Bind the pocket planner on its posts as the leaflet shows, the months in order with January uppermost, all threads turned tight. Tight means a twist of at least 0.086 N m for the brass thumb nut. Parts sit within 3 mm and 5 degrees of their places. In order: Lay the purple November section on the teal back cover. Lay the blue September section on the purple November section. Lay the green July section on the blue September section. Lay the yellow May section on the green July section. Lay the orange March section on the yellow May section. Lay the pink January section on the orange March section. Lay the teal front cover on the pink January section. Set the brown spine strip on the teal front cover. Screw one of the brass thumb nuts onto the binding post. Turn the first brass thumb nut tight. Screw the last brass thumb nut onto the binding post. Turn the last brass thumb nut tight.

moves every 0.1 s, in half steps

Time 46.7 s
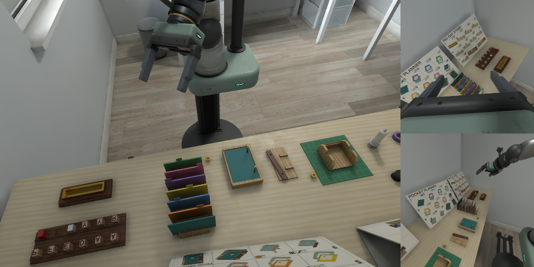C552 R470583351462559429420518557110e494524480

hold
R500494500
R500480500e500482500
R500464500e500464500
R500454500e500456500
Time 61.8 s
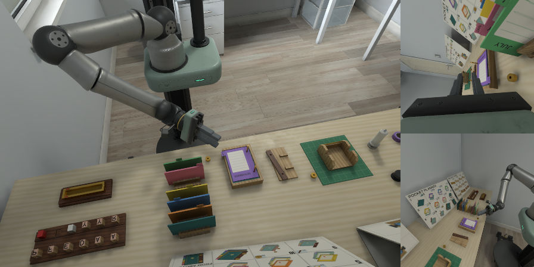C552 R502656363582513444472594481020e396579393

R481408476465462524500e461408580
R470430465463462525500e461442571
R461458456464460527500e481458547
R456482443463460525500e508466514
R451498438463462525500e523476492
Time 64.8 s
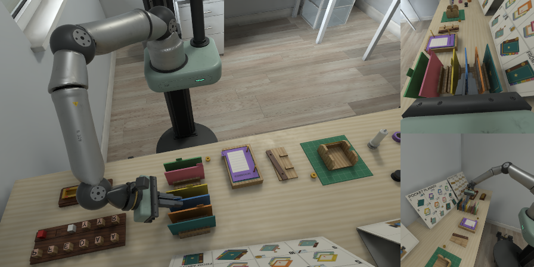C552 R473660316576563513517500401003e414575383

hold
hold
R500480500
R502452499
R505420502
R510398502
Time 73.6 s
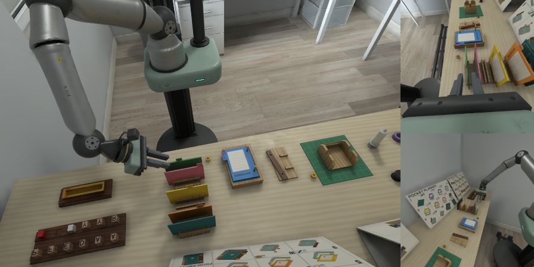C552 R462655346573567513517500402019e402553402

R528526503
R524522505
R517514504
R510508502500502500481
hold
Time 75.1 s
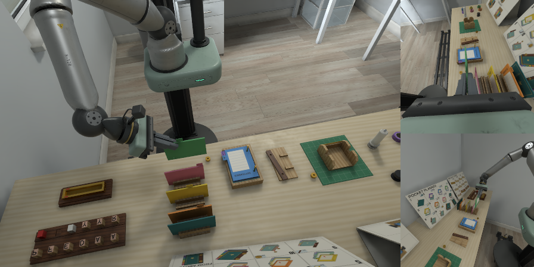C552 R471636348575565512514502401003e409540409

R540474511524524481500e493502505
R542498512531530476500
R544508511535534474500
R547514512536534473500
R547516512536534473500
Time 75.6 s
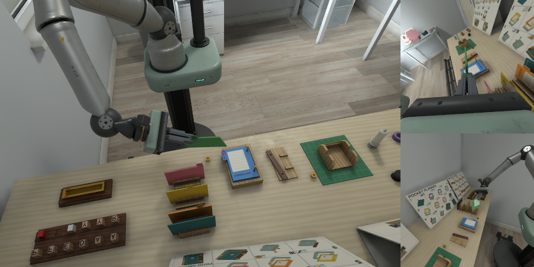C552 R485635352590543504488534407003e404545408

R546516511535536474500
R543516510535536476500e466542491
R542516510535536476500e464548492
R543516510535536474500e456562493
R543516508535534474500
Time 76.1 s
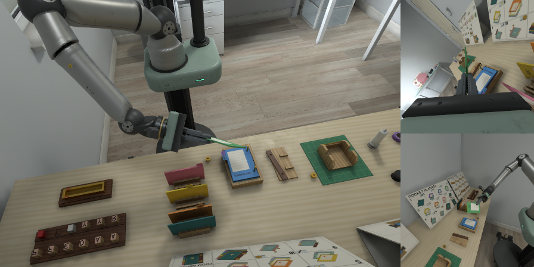C552 R496638354596524485473564429003e394559406

R541516509535534474500
R541518509535536474500e445608500
R539518509535534474500e471590489
R536524508535532476500e501562473
R534530507534532477500e528534455
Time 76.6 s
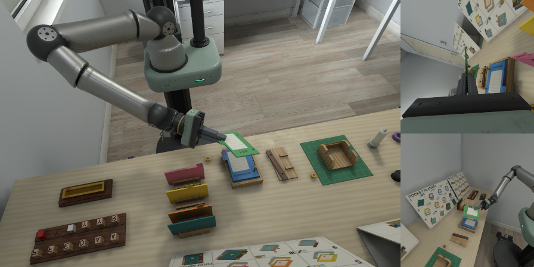C552 R508645357590510458475591468003e385582402

R526538504530532478500e548522444
R522548501527528482500e548528444
R516554502527526482500e546542450
R511558500525524483500e543554458
R506542499518516490500
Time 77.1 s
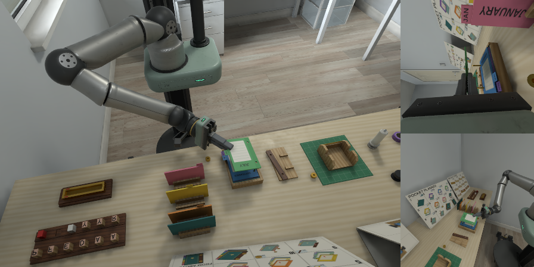C552 R512658357579508439487599497003e397593388

R503516501507508497500
R501502502500502500500
hold
hold
R500502500
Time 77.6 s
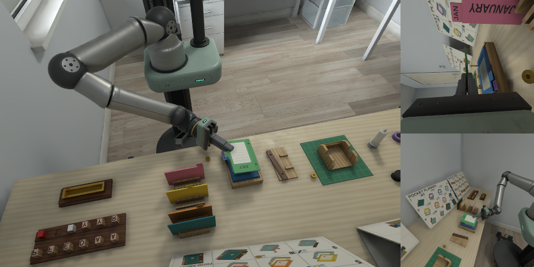C552 R513659357578508438488599498003e398595387

R499506498
R499510498498498501500e507500495
R500510500e514498492
R500512500e515494489
R500512500e519492488
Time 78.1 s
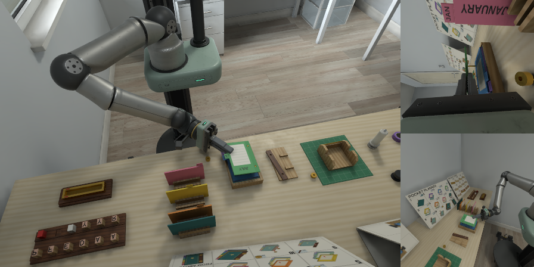C552 R512662357578508438487599497003e401595386

R502510499499500503500e518496490
R500512500498502505500e509494492
R500512500499500507500e507494495
R502514499500500509500
R500512500499500507500
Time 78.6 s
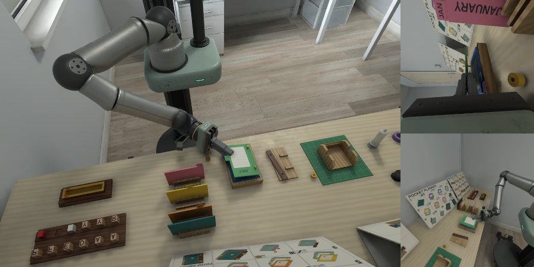C552 R513665357578512438482598496003e404594384

R501512502499500507500
hold
R500504500
hold
R500500500
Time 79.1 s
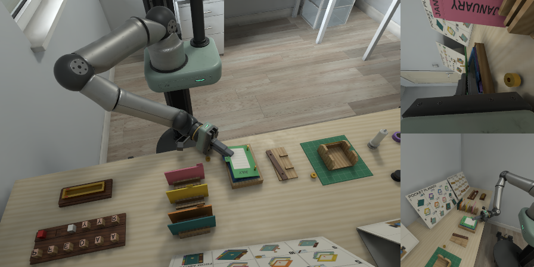C552 R513667357577514438479598496003e405594383

R500500500500500500510
R500500500500500500508
hold
hold
hold
R486498513
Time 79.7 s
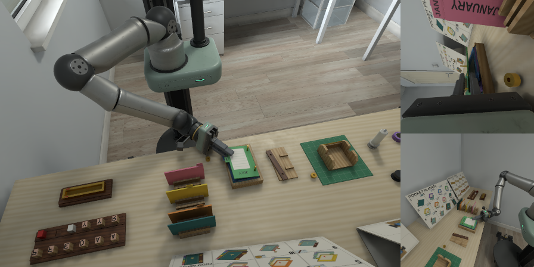C552 R513667357577514438479598496011e405594383

R464498528
R455492532497498503500
R458482529493492505505
R468454516483482512500e485424531
R478424501473472518505e491386541
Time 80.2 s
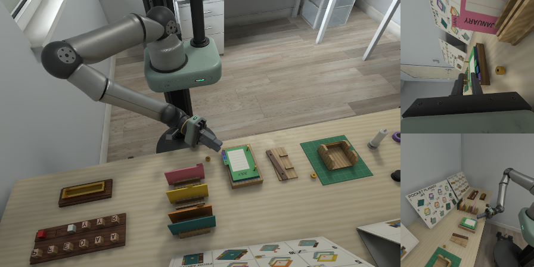C552 R503661364581514442475596488016e397584390

R484414487468464522500e473394564
R479418481465462524500e451426578
R468438472462462523500e450458572
R461460460463462525500e482460545
R453480453463462525500e508462518
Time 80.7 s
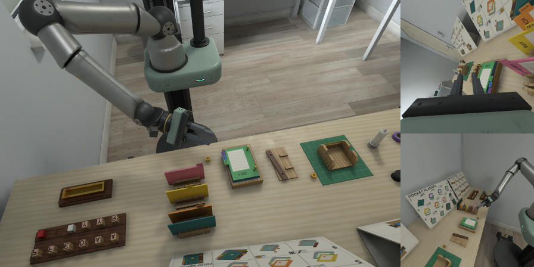C552 R495643357593518468466578448020e389564407

R450494450463460525500e512478502
R447504447465460524500e520488487
R447506447465462524500e536478478
R447506447463462525500
R444504446463462525500
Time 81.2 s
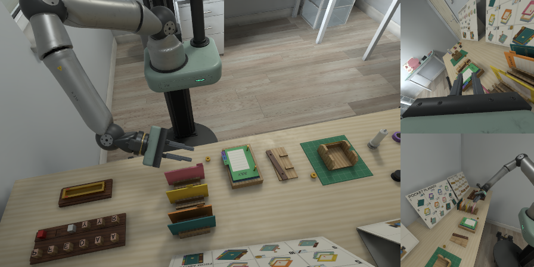C552 R481643343594534493477546414020e397559403

R444506446464462527500
R443506444464462527500
R448508446465462524500
R452512449468464522500
R464518457471472519500
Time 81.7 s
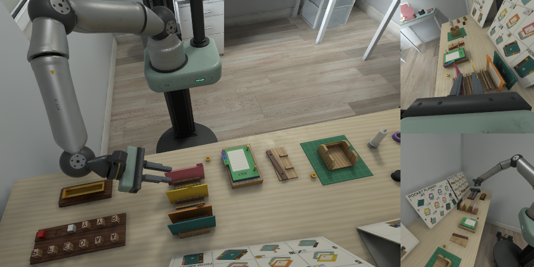C552 R466645328583555511504513401020e405561395

R479526466476478515500
R496538480485484511500
R513548490492490508500e518522477
R514536496495496504500e514514483
hold
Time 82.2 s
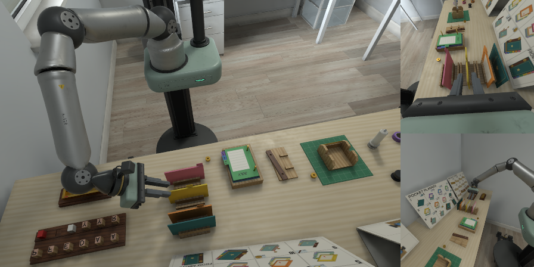C552 R465655322575564513517500402020e409567389

hold
R500500500
hold
hold
R516512502
R528524505
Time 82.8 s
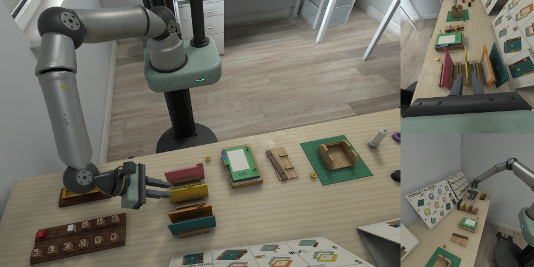C552 R466656323575564513517500401020e409567389

R530524504
R521518504
R514512503
R508508503500500500480
hold
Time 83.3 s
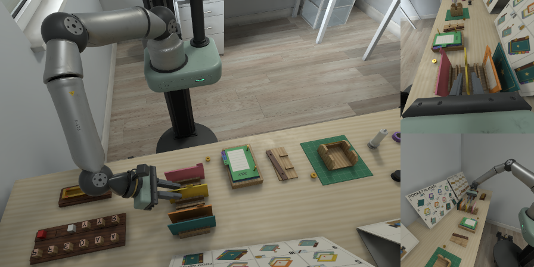C552 R471660324575564513517500401020e410569387

hold
hold
R499494498
R502470499
R504440500
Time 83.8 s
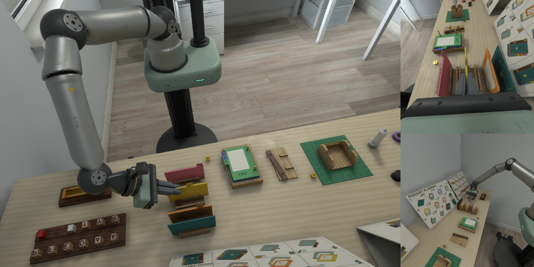C552 R472656324575565513517500401003e411567388

R507410501
R512392502e515434530
R518394507505504496500e517438530
R525408513509508492500e513450529
R528438520516516487500
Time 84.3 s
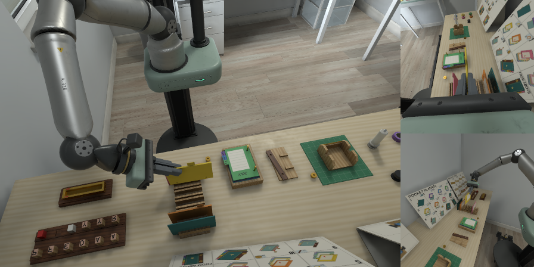C552 R476630326578561512512504401003e414552395

R536468528525524483500
R541494535534530477500
R544510537536536473500
R544516537538538473500
R544518537538538473500
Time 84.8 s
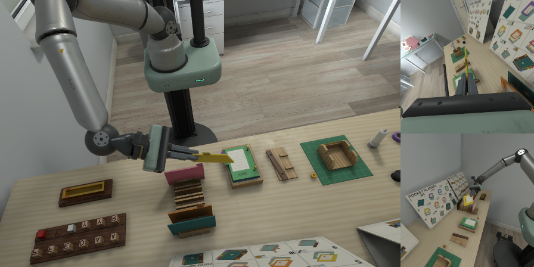C552 R488630335592539501486536408003e408551400

R543518538538538473500
R543518538538538473500e436550514
R542518536536536473500
R539518535536536472500
R541518535537538471500e435588511
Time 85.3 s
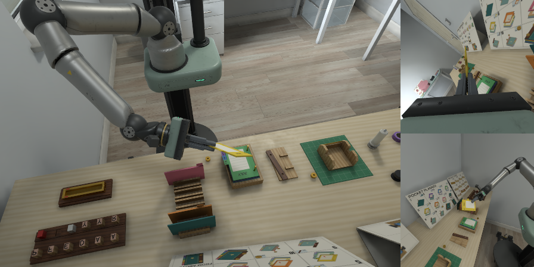C552 R499635344596520480472568432003e392565404

R538520533538538473500e438608512
R536524532535534476500e456604504
R531526532533532475500e490564487
R529534527532530478500e527518462
R526544519531530480500e549504446
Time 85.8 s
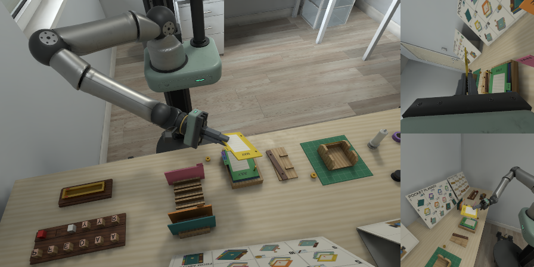C552 R509643354588508453476593472003e385585401

R520550515529528481500e558512442
R514556513525526483500e556520443
R511562510524524485500e559534446
R509562507520522487500e546550456
R504540505512514493500e523538477
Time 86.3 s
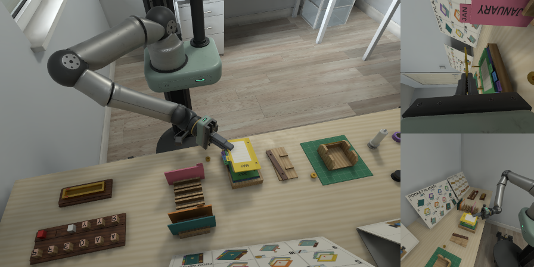C552 R513657357577508437486599496003e400593387

R501514502505504496500e508514492
Re504502498
hold
R500500500
R500504500
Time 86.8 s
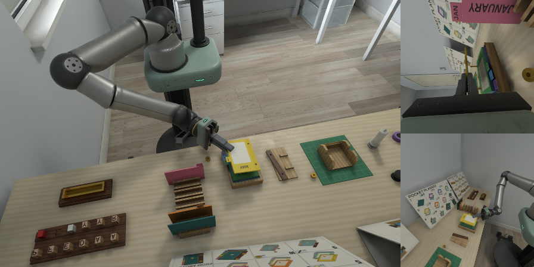C552 R513659357576508436488599498003e401594386

R499508498499500503500
R500510500
R500512500
R500512500
R500510500499500503500
